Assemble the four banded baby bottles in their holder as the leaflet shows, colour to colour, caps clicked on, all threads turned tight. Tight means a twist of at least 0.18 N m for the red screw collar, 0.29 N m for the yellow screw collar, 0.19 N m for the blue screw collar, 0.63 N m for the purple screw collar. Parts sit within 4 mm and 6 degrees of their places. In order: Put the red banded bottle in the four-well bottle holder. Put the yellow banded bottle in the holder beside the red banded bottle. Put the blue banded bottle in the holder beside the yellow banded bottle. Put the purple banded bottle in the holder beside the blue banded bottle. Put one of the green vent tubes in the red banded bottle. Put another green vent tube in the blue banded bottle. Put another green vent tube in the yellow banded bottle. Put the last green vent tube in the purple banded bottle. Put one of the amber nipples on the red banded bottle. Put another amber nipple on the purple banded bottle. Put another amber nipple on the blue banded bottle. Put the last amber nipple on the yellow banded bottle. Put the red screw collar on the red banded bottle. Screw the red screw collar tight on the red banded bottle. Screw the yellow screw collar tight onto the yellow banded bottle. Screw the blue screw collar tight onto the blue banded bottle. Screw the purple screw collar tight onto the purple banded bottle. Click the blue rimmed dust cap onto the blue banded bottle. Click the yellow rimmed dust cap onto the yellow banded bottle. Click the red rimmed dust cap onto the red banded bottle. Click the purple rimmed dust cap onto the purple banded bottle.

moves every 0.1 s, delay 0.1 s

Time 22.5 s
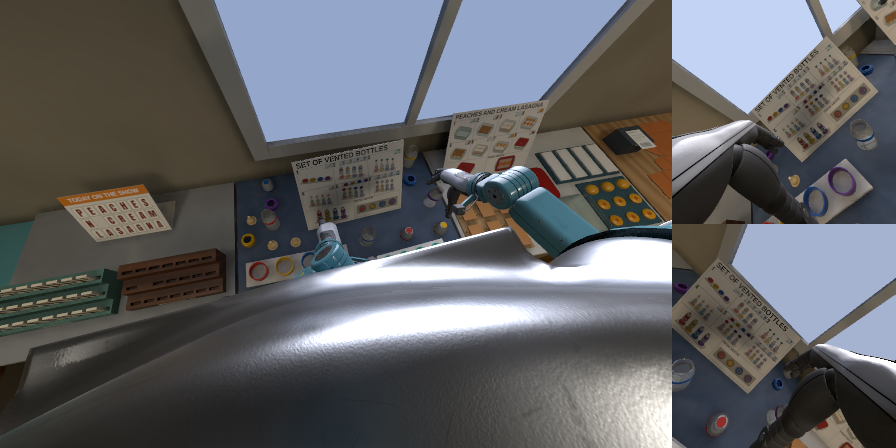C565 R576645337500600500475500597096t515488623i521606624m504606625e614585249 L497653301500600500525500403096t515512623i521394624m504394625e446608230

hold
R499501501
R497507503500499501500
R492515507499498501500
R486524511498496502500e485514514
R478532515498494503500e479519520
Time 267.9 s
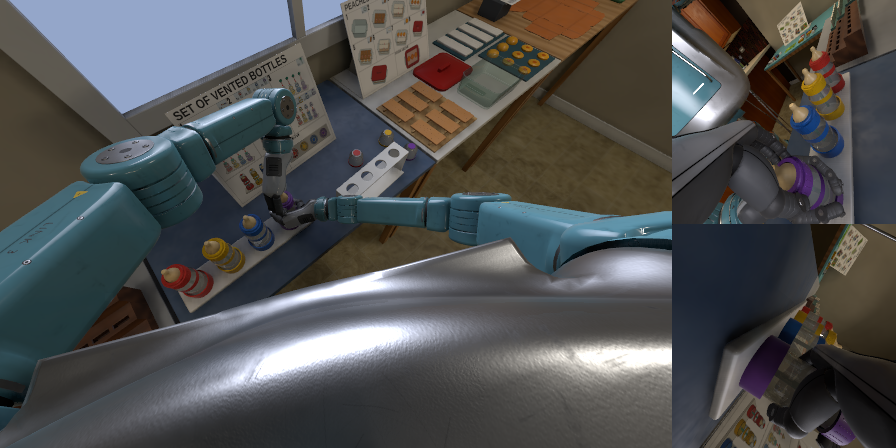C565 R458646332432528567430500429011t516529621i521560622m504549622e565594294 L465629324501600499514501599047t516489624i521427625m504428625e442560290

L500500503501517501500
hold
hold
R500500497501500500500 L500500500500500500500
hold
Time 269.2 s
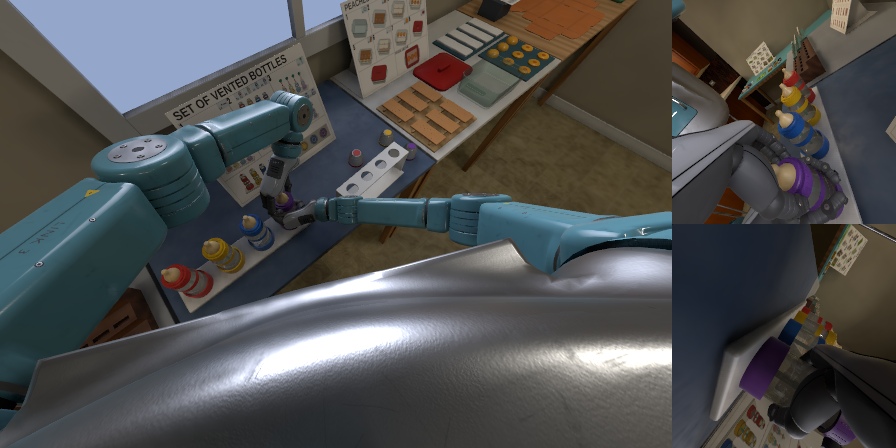C565 R458646331432528568430500429011t515529621i520560622m504549622e565594294 L464629324500600498538502593047t515490624i521428625m504428625e445560290

L501499504502504500500t500499500i500501500m500501500
L501499504502501500500t500501500i500499500m500499500
L500500503501497500500t500502500i500499500m500499500
L500500502501495500500t500503500i500499500m500499500
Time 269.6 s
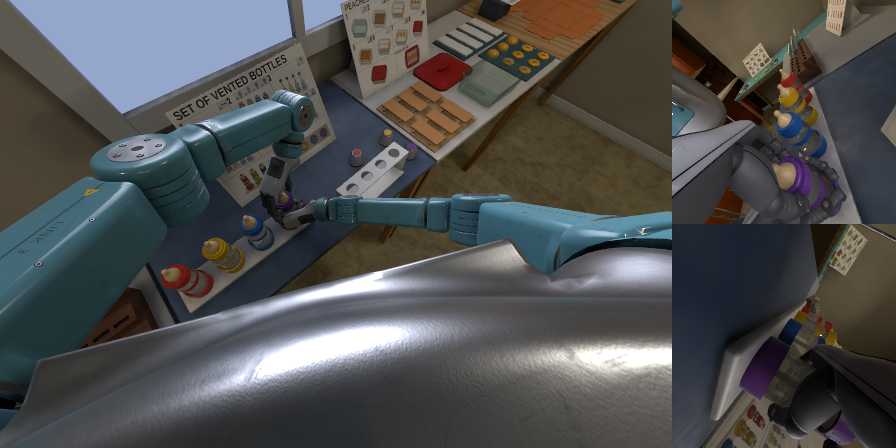C565 R459646332432528568430499429011t515529621i520560622m504549622e565594294 L465629325500600499539500592051t515490624i522424626m504425626e445559290

L500500501501494500500t500504500i500499500m500499500
L500500500500490500500t500505500i500492499m501491499
L501500500500484500500t500502500i499491499m501490499
L501500500500469500500t500498500m501491499
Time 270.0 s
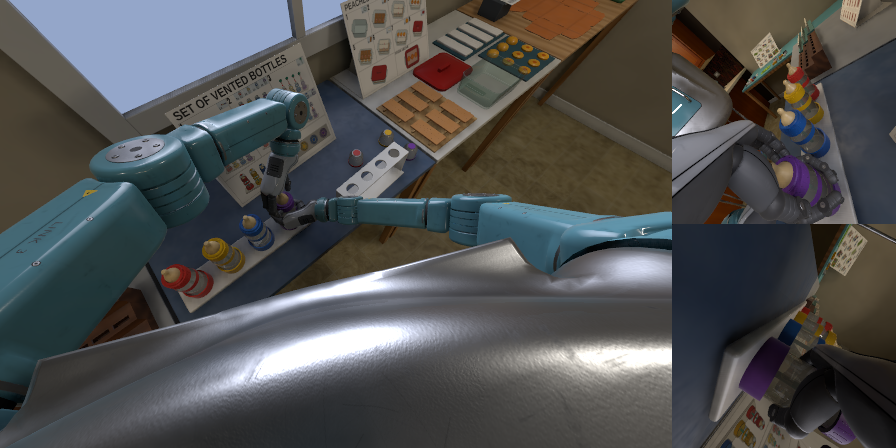C565 R458646331431527567430500429011t514529621i520560622m504549622e565594294 L464629325500600500528500596061t515495624i522419625m504418626e445559290

L500500500500455501500t500496500i500498500m500498500
L500501499500448500500m499502500
L500500499500447500500i500501500e448511490
L500500499500446500500
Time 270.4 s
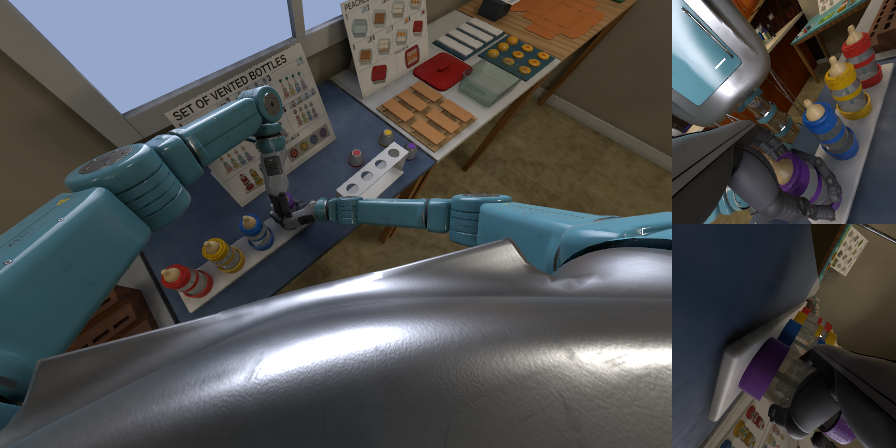C565 R458646331431527568430500429011t514529621i520560622m504550622e565594294 L465629325500600500464500593062t515492624i521415625m504415625e436562289

L501499500500446500500
L501500499500446499500e446515472
L501500499500446499500
L501500499500446499500
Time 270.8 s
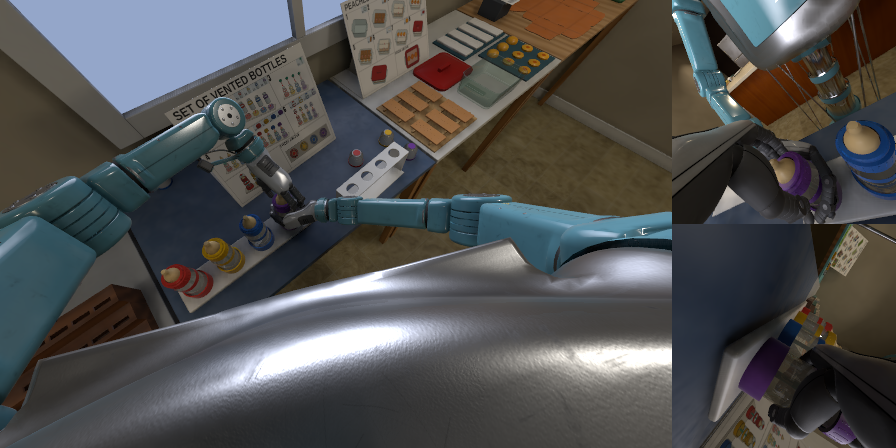C565 R458646331431527568430500429011t514529621i520560622m504550622e565594294 L465629325499600500409499541061t515491624i521415625m504415625e413568280

L502500500501446500500
L502500500501447500500e471510469
L503500499500447499500e486525466
L502500500500447499500e502537464
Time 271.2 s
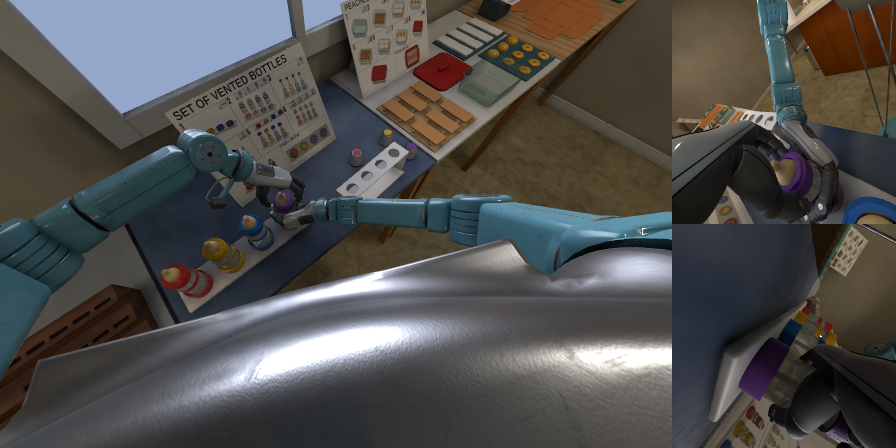C565 R458646331431527568430500429011t514529621i520560622m504550622e565594294 L465629325499600500406499465061t515491624i521415625m504415625e397572267

L500500501500446500500
L500500502501445500500
L500500502501445500500
L500500501500446500500
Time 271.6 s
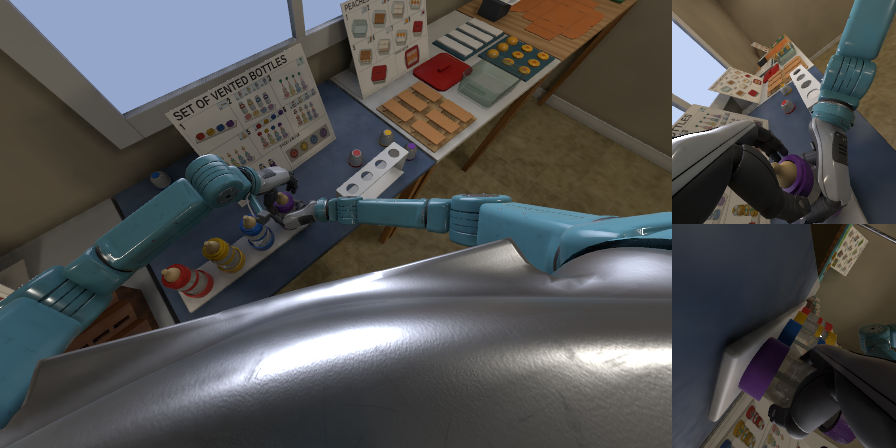C565 R458646331432527568430500429011t514529621i520560622m504550622e565594294 L466629325500600500459500409061t515491624i521415625m504415625e401586255

L500500500500449501500
L501500500500467501500
L501501500500487501500
L500501500t501499500
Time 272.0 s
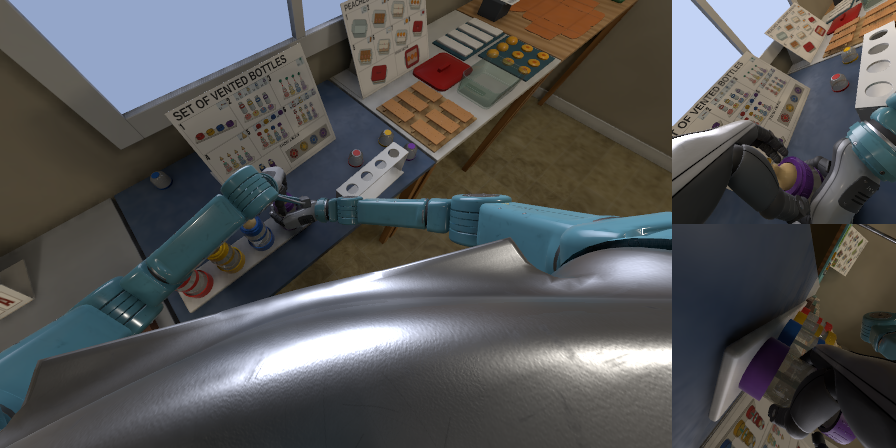C565 R458646331431527568430500429011t514529621i520560622m504550622e565594294 L465629326501600500516500401061t515492624i521415625m504415625e414595253

hold
Lt501499500i500504500m500503500
Li500506500m500505500
hold
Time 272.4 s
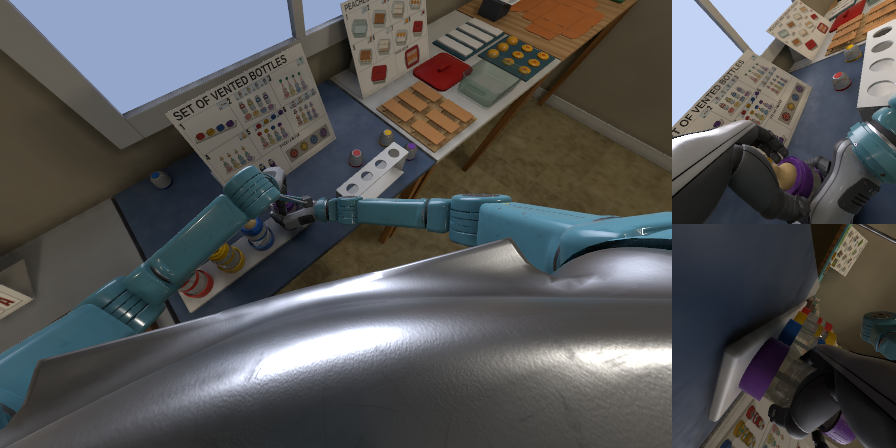C565 R458646331431527567430500429011t514529621i520560622m504550622e565594294 L465629326500600500516500401059t515492624i521417625m504417625e415596253

Li500505500m500505500
Li500504500m500505500
Li500504500m500505500
Li500504500m500505500
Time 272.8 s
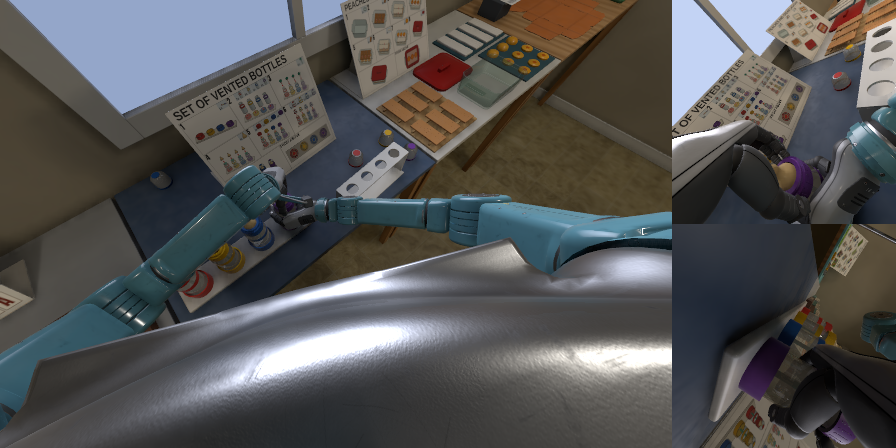C565 R458646331431527568430500429011t514529621i520560622m504550622e565594294 L465629326500600500516500401053t515491624i521424625m504423625e416596253

Li500504500m500505500
Li500504500m500505500
Rt503527491 Lt500492500i500502500m500501500
Lt501477498i500510498m501505498
Lt502464493i500518495m501509496
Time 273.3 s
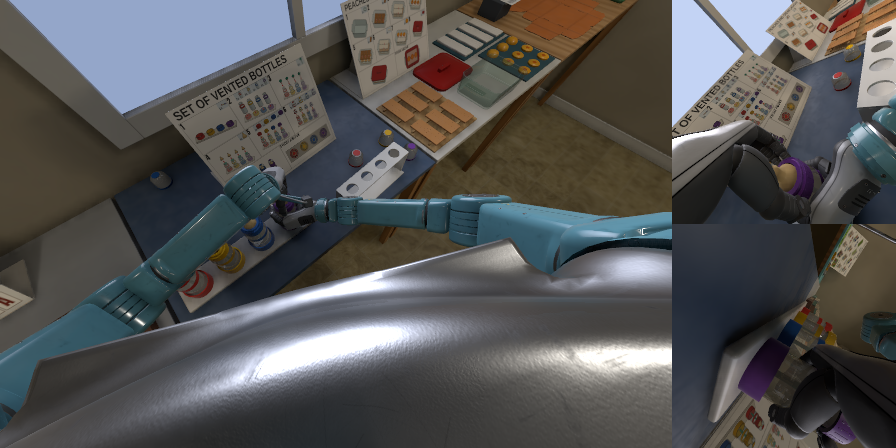C565 R458646331431527568430500429011t514529621i520560622m504550622e565594294 L465629326500600500516500401050t515492624i521427625m504428626e416596253

L500500500500503500500t503462491i499522494m501512496
L500500500500521500500t503461490i499524493m500515496
L500501499500540500500
L500501499500549500500
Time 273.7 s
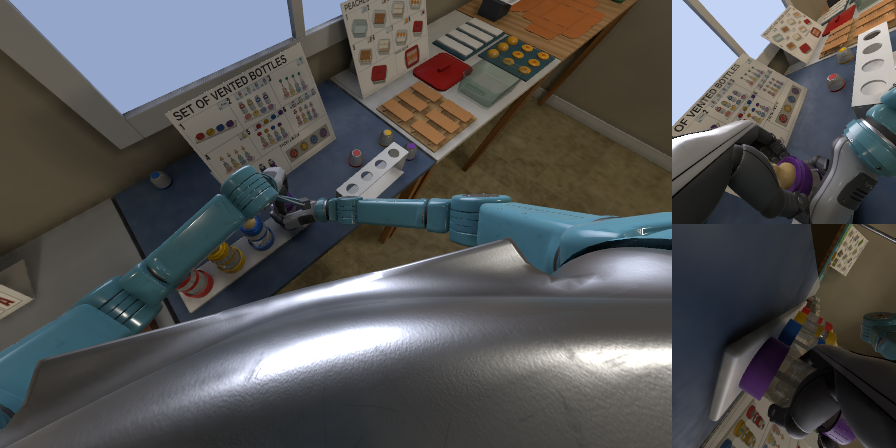C565 R458646331432527568430500429011t515529621i520560622m504550622e565594294 L466629326500600500504500400046t516488624i521427625m504427625e412595253

L500501499500551500500
L499500499500552499500
L499500499499552499500
L498501499499551499500
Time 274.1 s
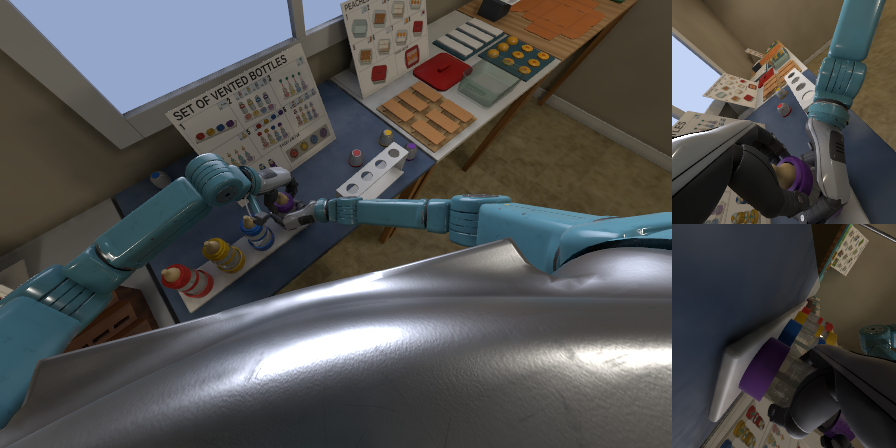C565 R458646331432527568430500429011t515529621i520560622m504550622e565594294 L466629325499600500437499423046t516488624i522427625m504427626e399584256

L498501500500551499500
L498501500500552500500
L498500500500550500500
L498500500499538500500t500463490m501515495
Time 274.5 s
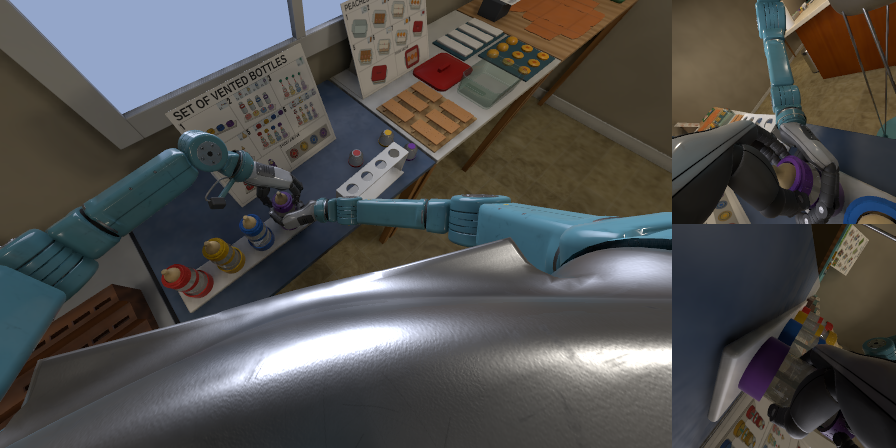C565 R458646331432527568429500429011t515529621i520560622m504550622e565594294 L466630325500600500401500485046t517487624i522427625m504427626e401576267

L498500500499525500500
L498500500500519501500
L498501500500518501500
L499501500500518501500t493463490i499526492m501513495
